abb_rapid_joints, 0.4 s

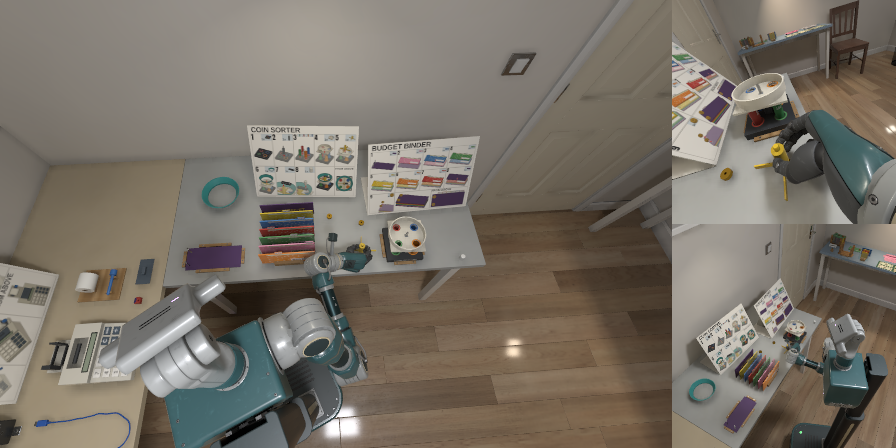R joints -21 11 15 124 -43 -95 139, 294 -465 62, 50 -58 -64, -75 -66 0, 16, tips 15 32 124, 23 63 125, 6 62 125, -10 40 62, -21 40 56. Torso joints 710. Base. Camera -64 -166 1151, 40 -21 -89, -45 -89 1
MoveAbsJ [-21.3,10.8,15.3,123.8,-43.4,-95.0,138.8], vmax, fine, tool0;
g_MoveTo 15.9;
Set_thumb [14.6,31.5,124.0];
Set_index [23.3,63.1,125.3];
Set_middle [6.5,61.8,124.8];
Set_ring [-9.7,40.1,62.2];
Set_little [-20.8,39.9,56.0];
Set_torso [710.5];
Set_base [0.0,0.0,0.0];

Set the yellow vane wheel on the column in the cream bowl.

MoveAbsJ [-15.6,13.4,22.2,133.3,-39.4,-101.9,123.3], vmax, fine, tool0;
g_MoveTo 1.3;
Set_thumb [15.8,42.3,120.9];
Set_index [22.8,57.7,123.7];
Set_middle [6.3,58.4,123.7];
Set_ring [-9.6,40.5,57.9];
Set_little [-20.8,40.1,53.6];
Set_base [0.0,-0.1,0.0];
